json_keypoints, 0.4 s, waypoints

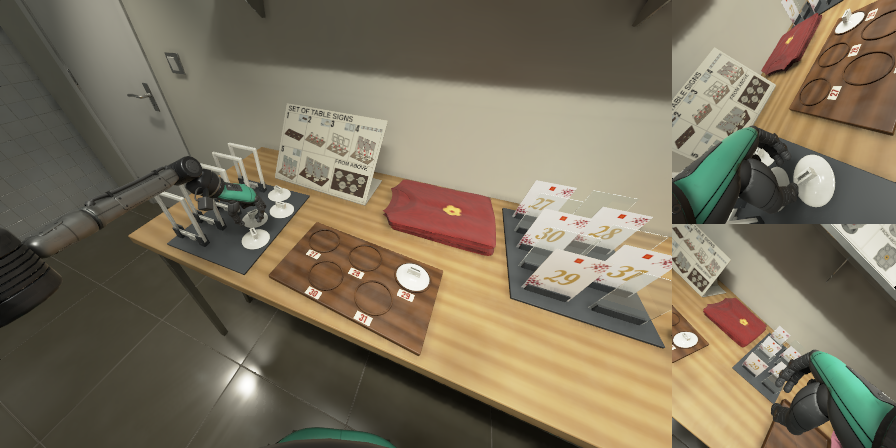R 239 -471 454, 1 0 -100, 98 -21 1, 22, tips 15 28 124, 24 65 125, 6 65 125, -10 40 66, -21 39 59. L 607 302 91, 7 6 -100, -58 81 1, 32, tips 15 -23 124, 23 -71 125, 6 -70 125, -10 -40 66, -21 -39 59. Base. Head 4 41. Camera 98 6 567, 73 6 -68, 8 -100 0
{"right": {"points": [237.9, -471.2, 574.4, 218.4, -466.6, 454.3, 259.4, -475.4, 454.6], "thumb": [14.7, 28.3, 123.9], "index": [24.0, 65.0, 125.4], "middle": [6.0, 65.4, 125.2], "ring": [-9.9, 39.9, 65.8], "little": [-21.4, 39.0, 59.3]}, "left": {"points": [598.2, 295.1, 210.2, 591.3, 323.5, 90.9, 621.7, 281.1, 90.5], "thumb": [14.8, -23.3, 124.3], "index": [23.5, -70.6, 125.1], "middle": [6.4, -70.2, 125.4], "ring": [-10.1, -40.1, 66.1], "little": [-21.5, -39.3, 59.5]}, "base": [0.0, 0.0, 0.000], "head": [0.076, 0.719]}

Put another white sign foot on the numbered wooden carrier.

{"right": {"points": [239.2, -471.1, 573.8, 219.1, -466.6, 453.8, 260.3, -475.5, 453.9], "thumb": [14.7, 28.1, 124.0], "index": [24.2, 65.0, 125.6], "middle": [6.0, 65.6, 125.2], "ring": [-9.9, 40.0, 65.8], "little": [-20.8, 38.9, 58.8]}, "left": {"points": [596.4, 292.9, 170.2, 591.3, 318.9, 50.9, 618.0, 281.5, 50.5], "thumb": [14.8, -27.3, 124.3], "index": [23.5, -67.6, 125.1], "middle": [6.3, -66.2, 125.4], "ring": [-10.1, -40.1, 66.2], "little": [-21.3, -39.1, 59.5]}, "base": [-0.1, -0.2, 0.000]}
